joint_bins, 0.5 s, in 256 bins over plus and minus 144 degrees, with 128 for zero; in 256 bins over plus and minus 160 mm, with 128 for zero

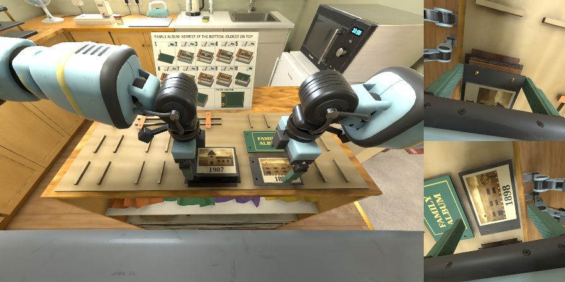R joints 112 49 -82 128 -88 97 -13, 390 -197 83, -1 -2 -100, -100 -1 1, 106. L joints 132 24 -105 116 -80 76 0, 400 62 74, 0 1 -100, 100 0 0, 99. Torso joints 417. Base. Head 0 52. Camera 184 0 437, 62 0 -79, 0 -100 0

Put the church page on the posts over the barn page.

128 128 128 128 128 128 128 247 126 128 127 128 126 127 129 217 128 128 128 128 128 128
